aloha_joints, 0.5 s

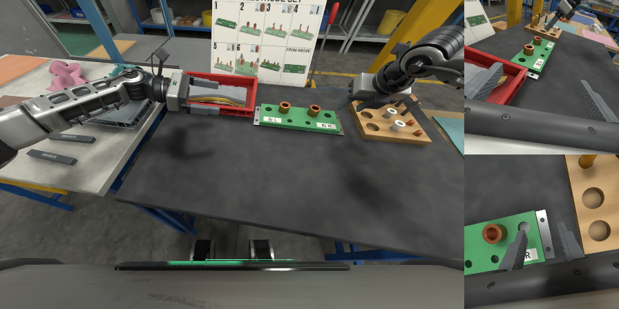R joints 98 70 -102 105 -108 66 49, 511 -368 900, 45 -7 -89, -17 -99 0, 45. L joints 67 46 -78 86 -27 46 -86, 504 51 938, 7 -98 -21, -100 -7 0, 110. Torso joints 344. Base. Head 0 55. Camera 112 0 1206, 57 0 -82, 0 -100 0
[1.171, 0.797, -1.361, 1.505, -0.469, 0.803, -1.506, 1.00, 1.718, 1.227, -1.789, 1.825, -1.891, 1.150, 0.849, 0.40, 0.344, 0.000, 0.000, 0.000, 0.001, 0.958]

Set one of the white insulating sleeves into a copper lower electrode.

[1.172, 0.797, -1.361, 1.505, -0.469, 0.802, -1.506, 1.00, 1.706, 1.425, -1.751, 1.763, -1.807, 1.114, 0.568, 0.40, 0.344, 0.000, 0.000, 0.000, 0.001, 0.958]
